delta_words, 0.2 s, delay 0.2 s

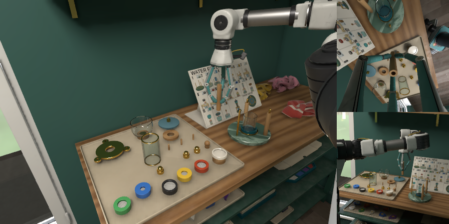R 185 362 766, -1 100 0, -41 -1 -91, 12, tips 0 -12 199, 10 6 200, -12 6 200. Base. Camera 575, -3 47 88, 100 6 0

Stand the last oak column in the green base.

R right 87 up 17 away 17 ccw 1 close 12t500509497i484494495m516492494 B500500500
